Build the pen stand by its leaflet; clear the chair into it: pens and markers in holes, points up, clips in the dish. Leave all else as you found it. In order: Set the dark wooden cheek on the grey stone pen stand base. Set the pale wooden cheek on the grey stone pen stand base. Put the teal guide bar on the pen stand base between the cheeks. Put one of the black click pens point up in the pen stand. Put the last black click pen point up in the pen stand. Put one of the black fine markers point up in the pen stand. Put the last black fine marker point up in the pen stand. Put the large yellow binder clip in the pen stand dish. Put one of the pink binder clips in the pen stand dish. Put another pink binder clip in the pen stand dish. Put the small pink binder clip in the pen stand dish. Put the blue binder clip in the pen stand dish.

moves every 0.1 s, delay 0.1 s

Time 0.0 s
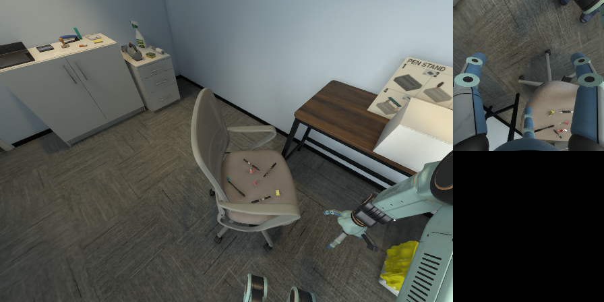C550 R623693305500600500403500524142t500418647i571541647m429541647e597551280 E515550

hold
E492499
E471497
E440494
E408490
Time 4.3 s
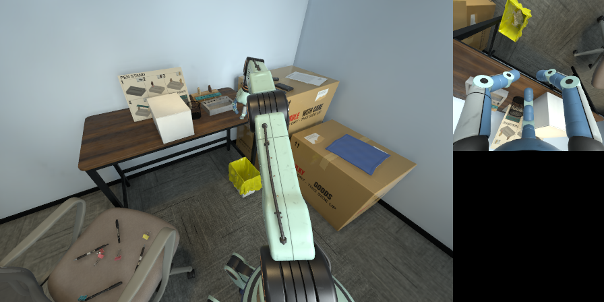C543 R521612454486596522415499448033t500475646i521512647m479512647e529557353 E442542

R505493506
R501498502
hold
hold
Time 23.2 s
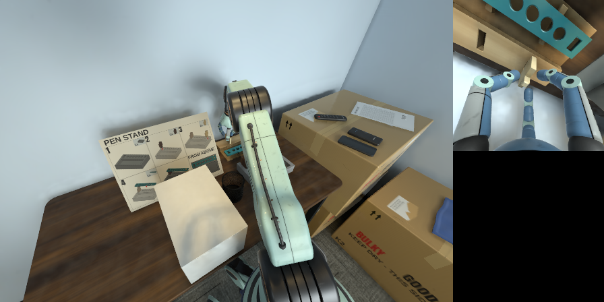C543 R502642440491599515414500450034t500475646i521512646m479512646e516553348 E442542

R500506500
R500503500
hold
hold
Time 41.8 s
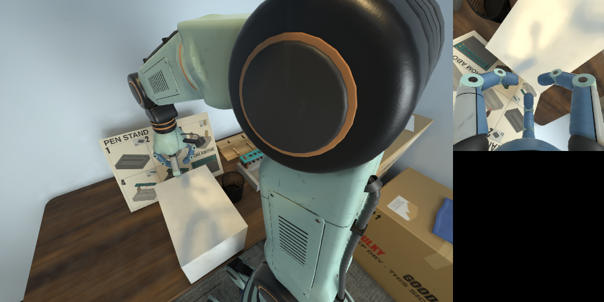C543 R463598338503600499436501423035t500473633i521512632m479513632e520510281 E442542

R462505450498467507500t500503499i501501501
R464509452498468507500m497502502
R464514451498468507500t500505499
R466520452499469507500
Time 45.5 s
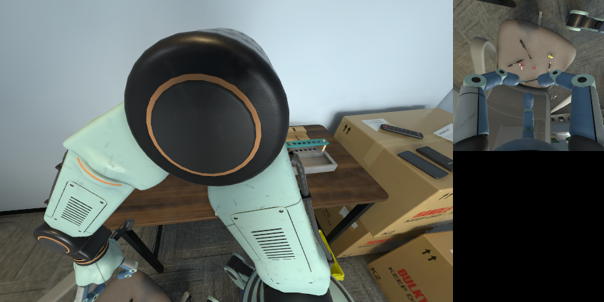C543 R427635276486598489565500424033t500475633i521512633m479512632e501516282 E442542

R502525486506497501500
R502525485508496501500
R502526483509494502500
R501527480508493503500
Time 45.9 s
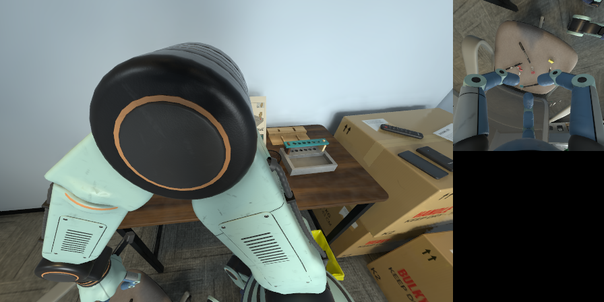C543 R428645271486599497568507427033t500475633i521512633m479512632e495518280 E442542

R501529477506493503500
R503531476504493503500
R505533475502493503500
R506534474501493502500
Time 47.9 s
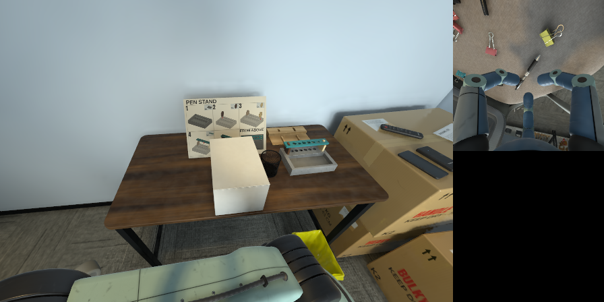C543 R439709223484598489593511465033t500475633i521512633m479512632e454563247 E442542

R501516498
R500509499
hold
R500501500
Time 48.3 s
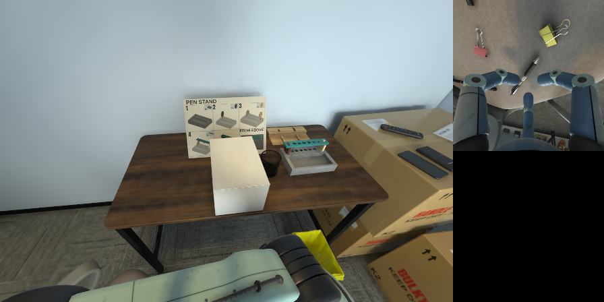C543 R439716222485598488593510465033t500475633i521512633m479512632e452569245 E442542

hold
hold
R502508502502501499500
R503516503504502498500
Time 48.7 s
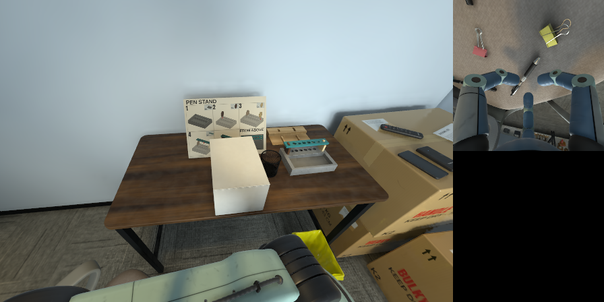C543 R439716221485598487593510465033t500475633i521512633m479512632e452570245 E442542

R503518503505502498500
R502516503505502499500
R501514502
R501512501
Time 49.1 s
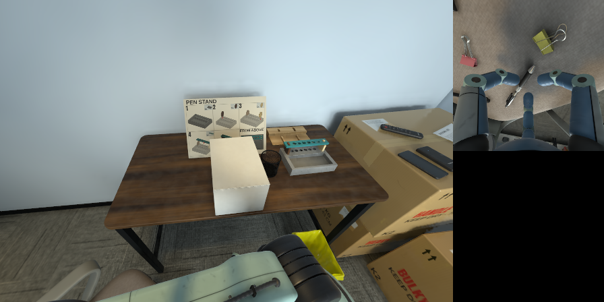C543 R440724223487599495592511463033t500475633i521512633m479512632e450577242 E442542

R500508501
R500505500
hold
hold
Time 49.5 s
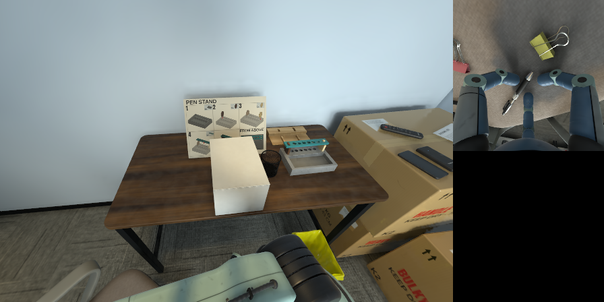C543 R440727223487599495592511463033t500475633i521512632m479512632e449580242 E442542

hold
Rt500505500i496498500m504498500
hold
Ri496498500m504498500
Rt500504500i496498500m504498500
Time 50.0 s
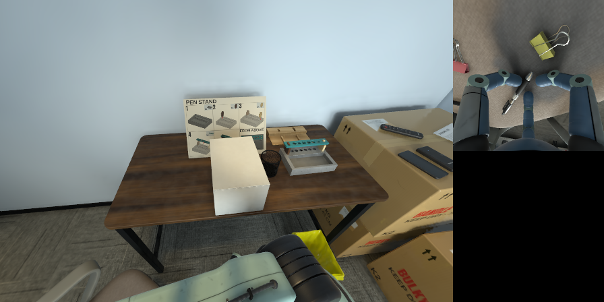C543 R440727223487599495592511463026t500480633i518510632m482511632e450580242 E442542

Ri496498500m504498500
Rt500504500i496498500m504498500
Rt500504500i496498500m504498500
Rt500499500i496497500m504497500
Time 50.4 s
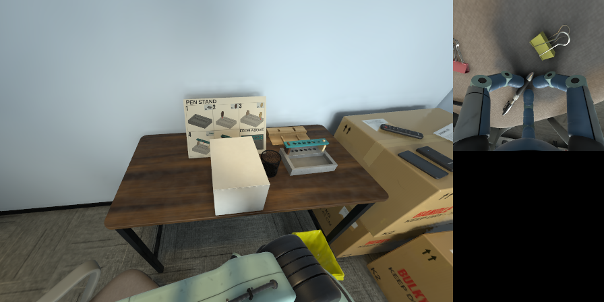C543 R440727223487599495592511463017t500484633i514508632m486508632e450580242 E442542

Ri496497500m504497500
Ri496497500m504497500
Ri496498500m504497500
Ri496498500m505497500
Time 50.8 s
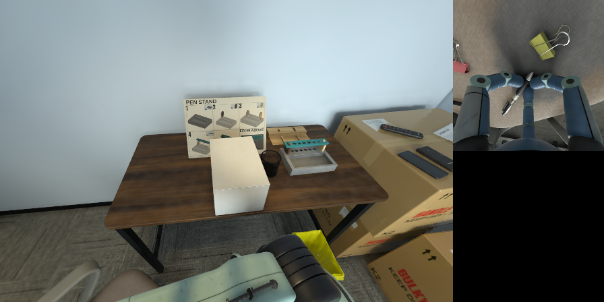C543 R440727223487599495592511463011t500482633i509505633m490506633e450580242 E442542

Ri496498500m505497500
R500500500501500499500t500502499m503498499
Rt500504498i498499498m503498497
R500500500500500500500t500505497i496498496m504498495
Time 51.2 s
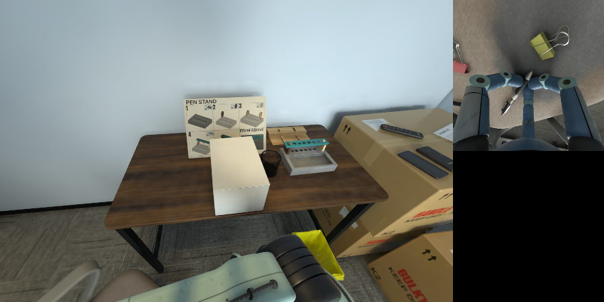C543 R440727223487599496592510463007t500482633i507504633m493504634e450580242 E442542

R499495501
R498485502t500505498i495497497m505497496
R497475505500502499500
R495467511499505499500
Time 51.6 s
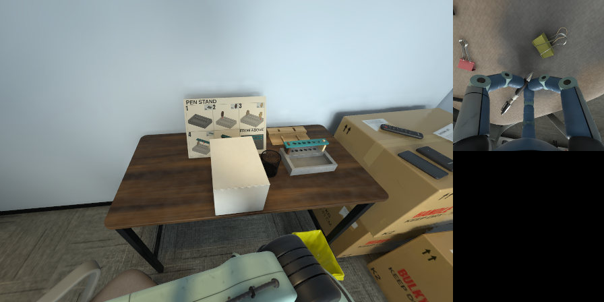C543 R440723224487599496592510463006t500483632i506505632m493505633e450577242 E442542

R494461521497510498500t500505498i495496496m506496496
R494458532495516496500t500506497i494495495m507495494
R494456542493521496500
R496457547491524496500i493495494m507494494
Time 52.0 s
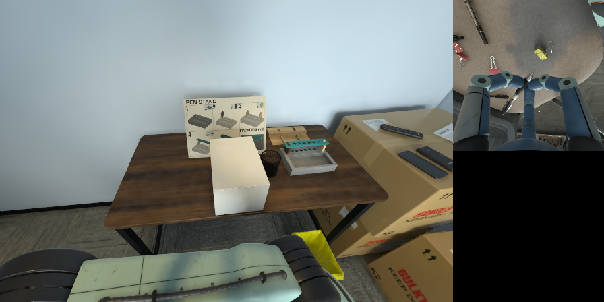C543 R437706235490599492584505446005t500484632i506505633m494505633e453561253 E442542

R499463545491524496500
R501471538492522497500
R502476531493519498500
R503475532493519499500
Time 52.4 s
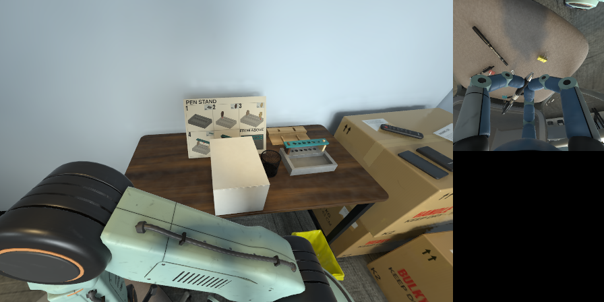C543 R436689254490598482559491420005t500484632i506505633m494505633e463544275 E442542

R504468540491523500500
R505462547490528500500
R506460548489530501500
R508459548489530502500
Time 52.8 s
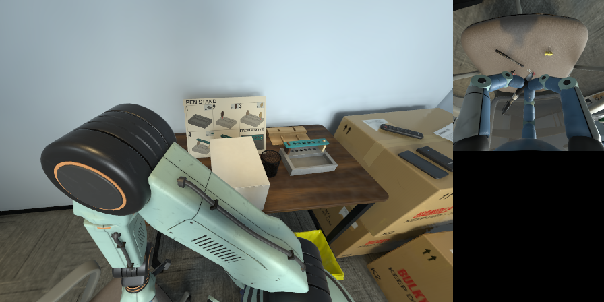C543 R437675270482595474529480406005t500484632i506505633m494505633e472535286 E442542

R508458547489530503500
R509458546490530504500
R509459545491529505500
R510458546491529506500
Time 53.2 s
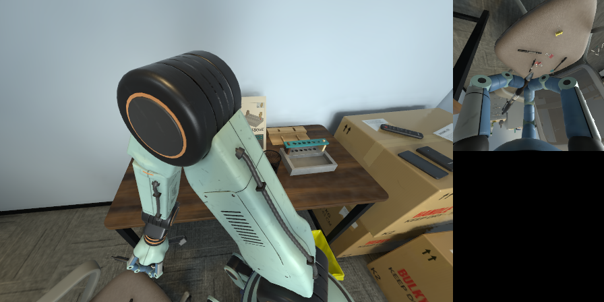C543 R440656290464589471487465407005t500484632i506505633m494505633e492523293 E442542

R511458544492528506500
R512457544492528507500
R513458544493527508500
R515459543493526509500
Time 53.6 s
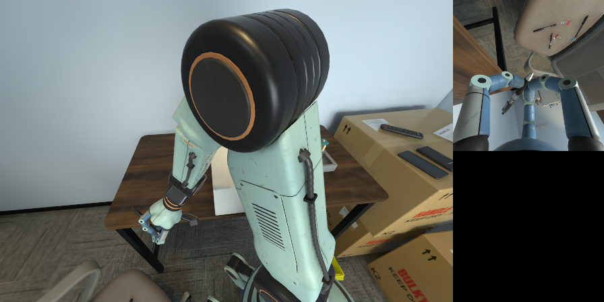C543 R444637310444581480455451425005t500484632i506505633m494505633e509514290 E442542

R517459542494526509500
R520458543494527510500
R522460541494526510500
R525461542493527510500
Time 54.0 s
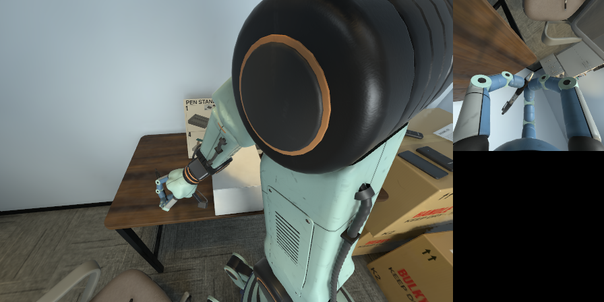C543 R452619329429570498439437452005t500484632i506505633m494505633e520510280 E442542

R528463542493528511500
R531466541492528511500
R535470541491527512500
R539474542491528512500
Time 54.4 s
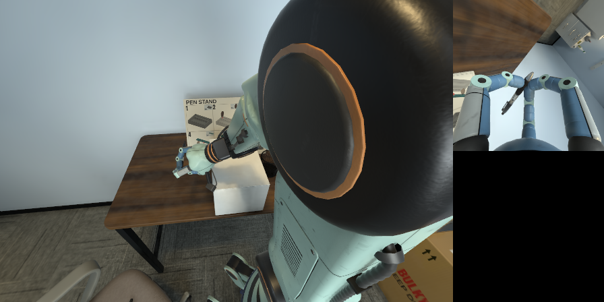C543 R465603348422559521438423487005t500484632i506505633m494505633e523509270 E442542

R542480541490528512500
R545484540489529513500
R548489540488529514500
R550493539488528515500
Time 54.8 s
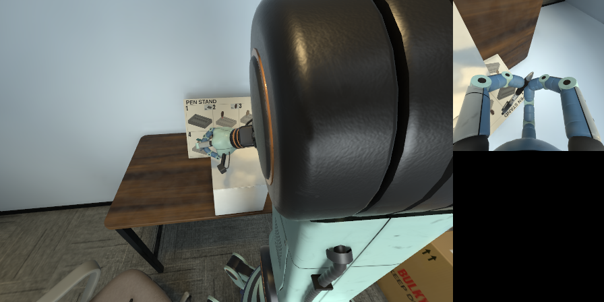C543 R483594366425549544456413523005t500484632i506505633m494505633e520510270 E442542

R551496536489526515500
R552498533490526515500
R554499532490526516500
R556501531491525517500
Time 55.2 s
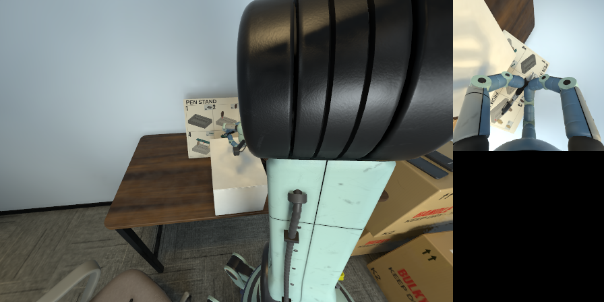C543 R506591382435542563491413549005t500484632i506505633m494505633e519510279 E442542

R557502529492524517500
R557502527493524517500
R558502525494523518500
R559502524495523518500
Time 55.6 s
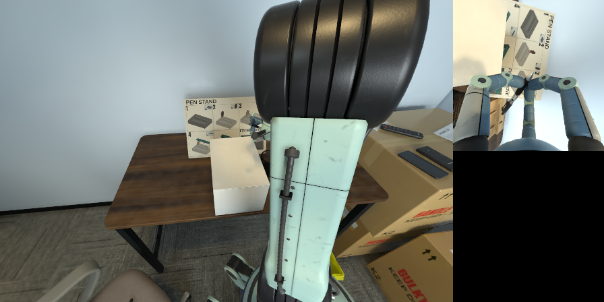C543 R531591394450536579531422555005t500484632i506505633m494505633e524511290 E442542

R559502522496522518500
R560501521497522519500
R560501519498521519500
R561500518499521519500
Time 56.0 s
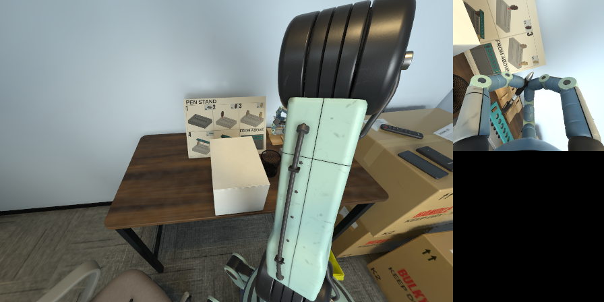C543 R557590404468529590567440543005t500484632i506505633m494505633e532513300 E442542

R560500517501520519500
R562501517502520520500
R563502516503519520500
R561503514504518520500
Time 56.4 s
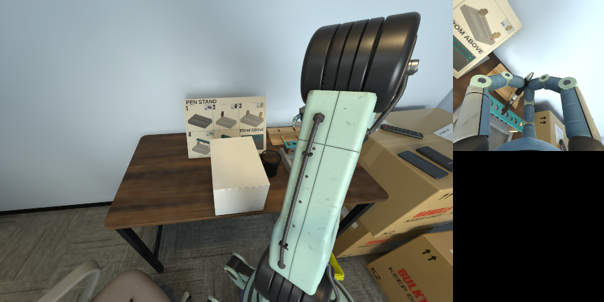C543 R584589411487521597591463521005t500484632i506505633m494505633e543516309 E442542

R558505513505517519500
R554508513505516517500
R546513514505513515500
R536516514505510512500
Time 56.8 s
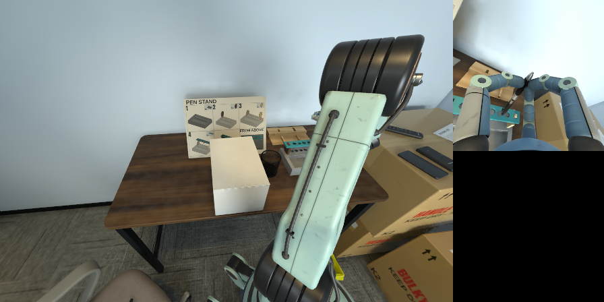C543 R609591417505513599599489497005t500484632i506505633m494505633e554522316 E442542

R525519513503507508500
R515520512502505504500
R506515509501503502500
R501510505
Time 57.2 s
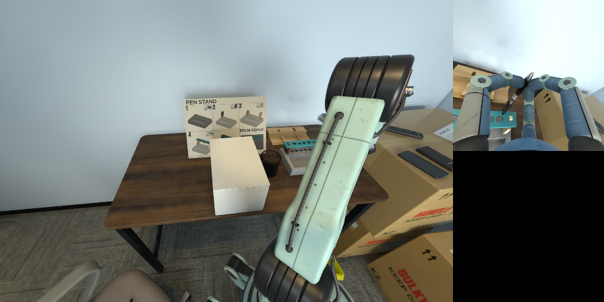C543 R619598422512509599599500488005t500484632i506505633m494505633e562529324 E442542

hold
R500502501
hold
hold
hold
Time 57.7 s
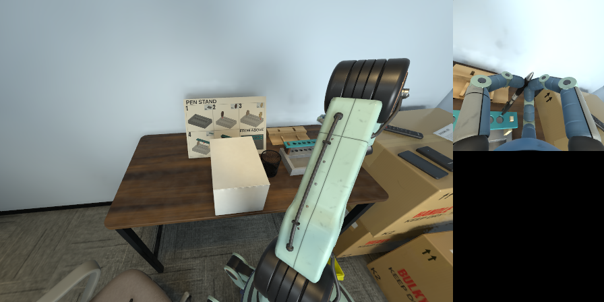C543 R619599423513509599599500487005t500484632i506505633m494505633e563531325 E442542

R499505497501500499500
R500509494502500499500
R500510494502500499500
R500509496502500499500
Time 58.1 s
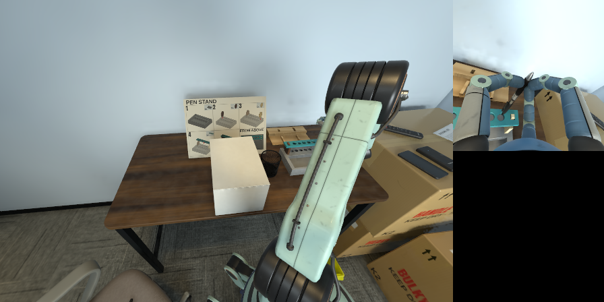C543 R619602421513507599599500487005t500484632i506505633m494505633e564532326 E442542

R501510500
R502512504
R502514503
R500516501
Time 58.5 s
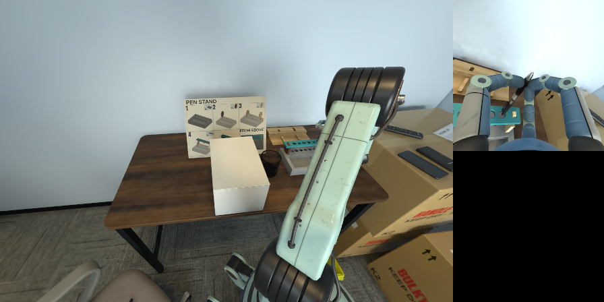C543 R620606422513506599599499487005t500484632i506505633m494505633e567534329 E442542

R500520499
R500524499
R500525499
R500522500
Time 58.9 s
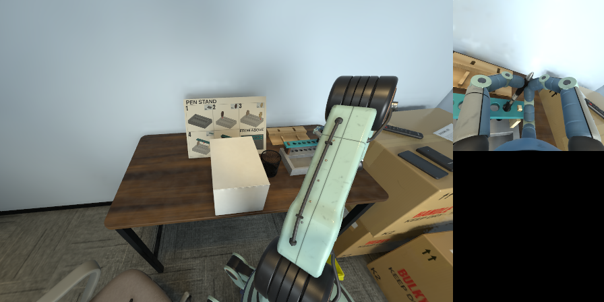C543 R620616422513506599599499487005t500484632i506505633m494505633e570539332 E442542

R500519500
R499516500
R499514500
R500509500
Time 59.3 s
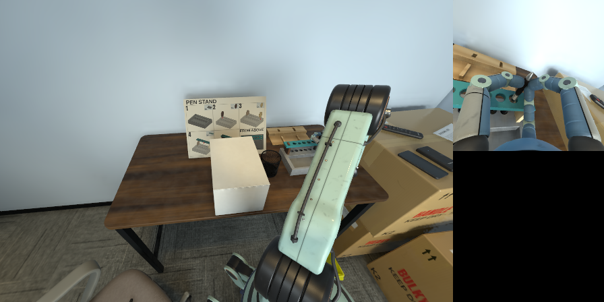C543 R620624422513506599599499487005t500484632i506505633m494505633e573545336 E442542

hold
R500501500
R500500500
hold
Rm507495494
Rt500504498i497497497m503497496
Rt500500499i505501499m496501498
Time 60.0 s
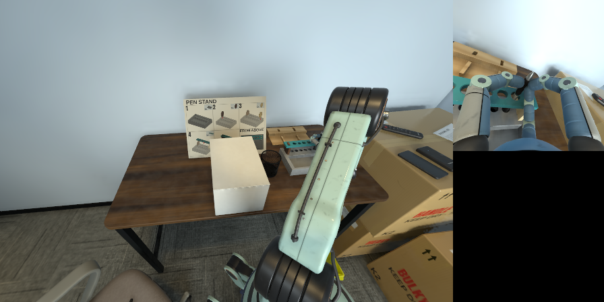C543 R620625422513506599599499487005t500484632i506505633m494505633e574547337 E442542

Rt500498500i510504500m491504499
Rt500497500m490504500
Ri508504501m492504501
Ri504502501m496502501
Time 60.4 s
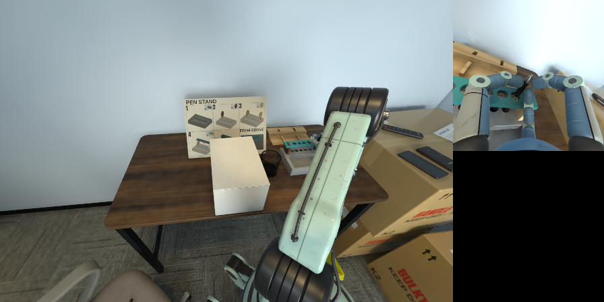C543 R620625422513506599599499487016t500482632i513508632m487508632e574547337 E442542

Ri501501500
R500500498
R497496490
R493491482499499500500t500501500
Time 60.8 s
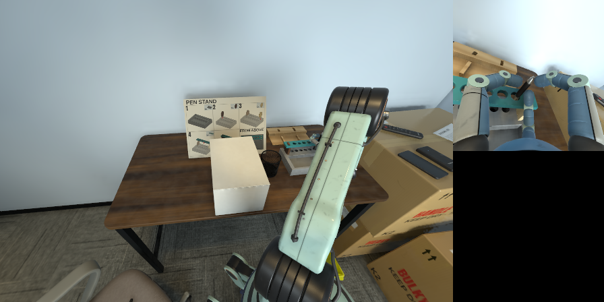C543 R620625421513506599599499487022t500481632i516510633m484509632e574547337 E442542

R481484483496498498500
R469479489494497497500
R457477497491496495500
R447477502489494494500
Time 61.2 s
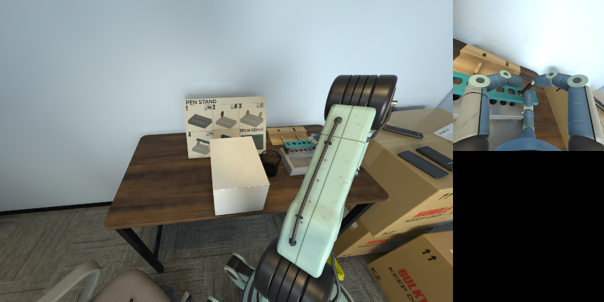C543 R612619415511511599599496489022t500481632i516510633m483510633e567537331 E442542

R443480503488494493500m501500500
R443482502488494493500
R441484499488494492500
R441486496488494492500
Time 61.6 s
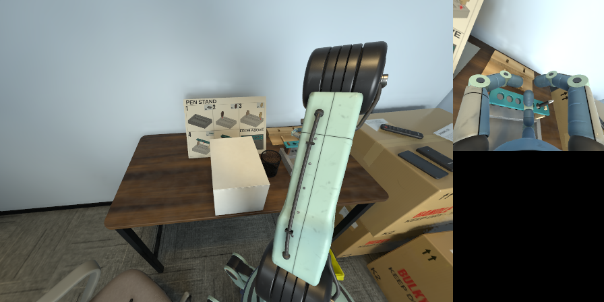C543 R585610415504528596599483500022t500481632i516510633m484510633e542521318 E442542

R440488493488493491500
R442489490489493491500
R443490487490493491500
R442491484490493491500
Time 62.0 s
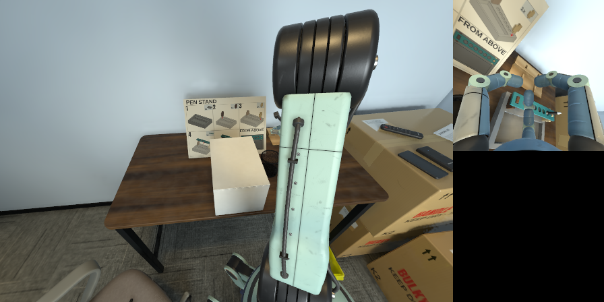C543 R562606412501541591595472511021t500481632i516510633m484510633e530515306 E442542

R443493482490493492500
R444494481490492492500
R443495478490491491500
R444495476491491491500
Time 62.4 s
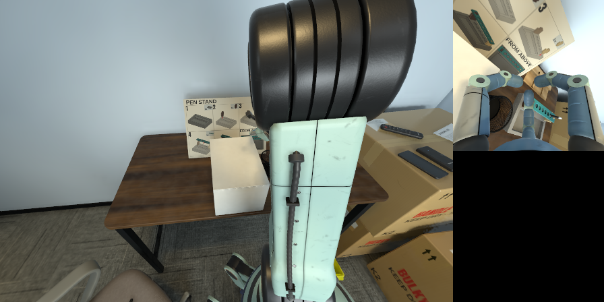C543 R537603403499554584589462526021t500482632i516510633m484510633e521511288 E442542

R446497476491491492500
R444499474491490493500
R442501472490489493500
R441504470490488492500
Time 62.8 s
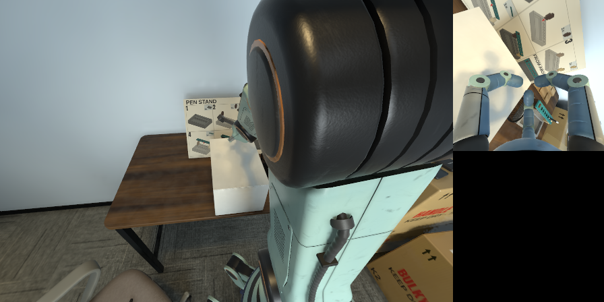C543 R511601390495566575578455544021t500482632i516510633m484510633e522509272 E442542

R440508467489487492500
R441511466489487493500
R443513464488487493500
R445516463487487492500
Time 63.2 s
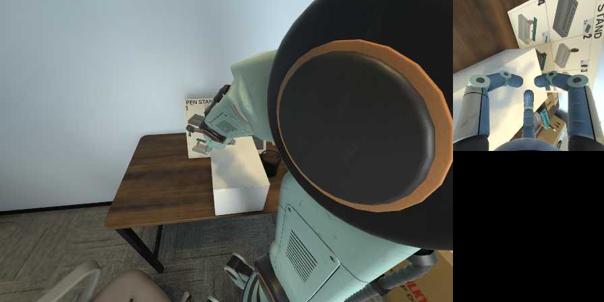C543 R490603378492576565564454561021t500482632i516510633m484510633e525509270 E442542

R448520463487487492500
R449523463487487492500
R453526462488488491500
R456530461488489491500
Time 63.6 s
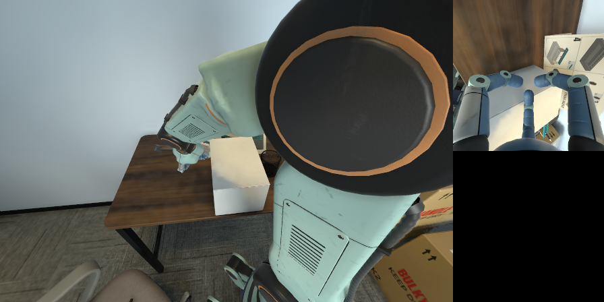C543 R468611360493587549545459579021t500482632i516510633m484510633e523509277 E442542

R458532460488489491500
R459535459488489490500
R462536458489489490500
R465538457490490491500
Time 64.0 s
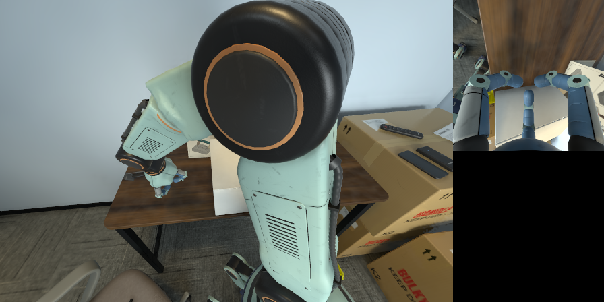C543 R450624342500594534526467591021t500482632i516510633m484510633e510513286 E442542

R467539456491490491500
R468540455491491491500
R471540455492491492500
R473540455493492493500
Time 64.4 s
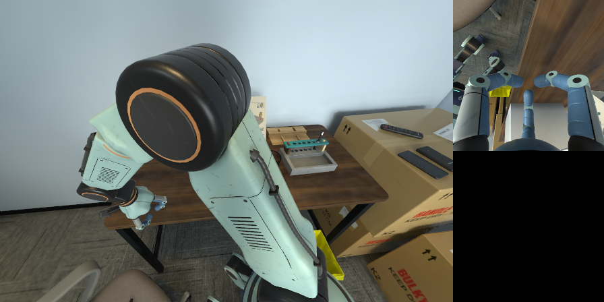C543 R436640322511597522508477597021t500482632i516510633m484510633e492521290 E442542

R474542453493492493500
R476541455493493494500
R476543454494493495500
R476542454494494496500
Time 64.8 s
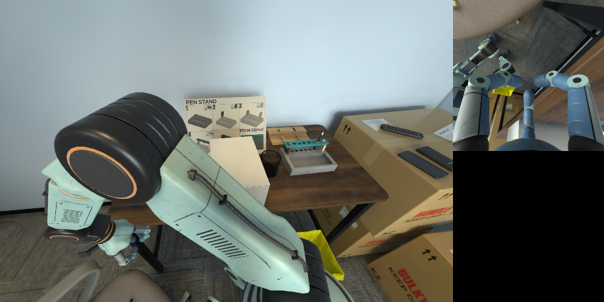C543 R426657302520597515494486599021t500482632i516510633m484510633e474534287 E442542

R476541454494495498500
R475542455494495500500
R473541457495496502500
R469541456494497503500
